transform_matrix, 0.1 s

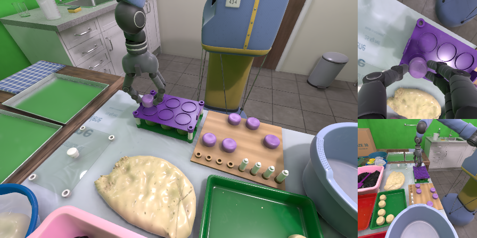R 691 -295 136, 1 0 -100, -29 96 0, 42, tips 0 -33 176, 15 32 178, -15 31 178. Camera 1119 -44 520, -66 -20 -72, -27 96 -2
matrix: -0.957 -0.291 0.005 0.691 -0.291 0.957 0.002 -0.295 -0.006 0.001 -1.000 0.136; gripper: 0.042; thumb: 0.000 -0.033 0.176; index: 0.015 0.032 0.178; middle: -0.015 0.031 0.178

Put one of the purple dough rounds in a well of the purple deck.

matrix: -0.957 -0.291 0.006 0.692 -0.291 0.957 0.000 -0.295 -0.006 -0.002 -1.000 0.131; gripper: 0.027; thumb: 0.000 -0.030 0.175; index: 0.015 0.030 0.178; middle: -0.015 0.029 0.178
